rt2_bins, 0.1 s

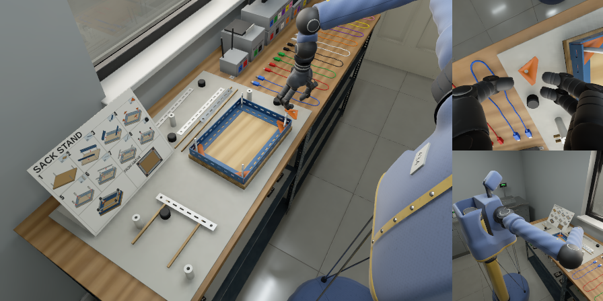R 469 -611 64, 0 0 -100, 61 80 0, 47, tips 0 -36 159, 15 34 160, -15 34 160. Base. Camera 369 443 987, 24 -59 -77, -94 -35 -2

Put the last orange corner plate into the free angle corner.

0 128 128 126 128 128 128 174 128 128 128 128 128 128 128 128 128 128 128 128
